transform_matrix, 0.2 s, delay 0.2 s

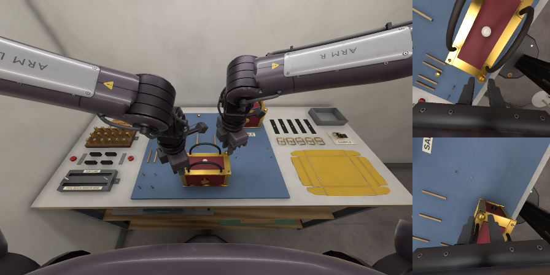R 435 -77 163, 0 0 -100, -91 -42 0, 24. L 359 87 163, 0 0 -100, -91 -42 0, 24. Base. Head 0 50. Camera 133 0 588, 64 0 -77, 0 -100 0
right matrix: 0.421 -0.907 0.004 0.435 -0.907 -0.421 0.002 -0.077 -0.001 -0.004 -1.000 0.163; gripper: 0.024
left matrix: 0.425 -0.905 0.002 0.359 -0.905 -0.425 -0.001 0.087 0.002 -0.001 -1.000 0.163; gripper: 0.024
base: 0.000 0.000 0.000
head: 0.001 0.872

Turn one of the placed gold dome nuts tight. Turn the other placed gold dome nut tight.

right matrix: 0.975 -0.223 0.004 0.435 -0.223 -0.975 0.000 -0.077 0.004 -0.001 -1.000 0.174
left matrix: 0.976 -0.217 0.000 0.359 -0.217 -0.976 -0.001 0.087 0.001 0.001 -1.000 0.174
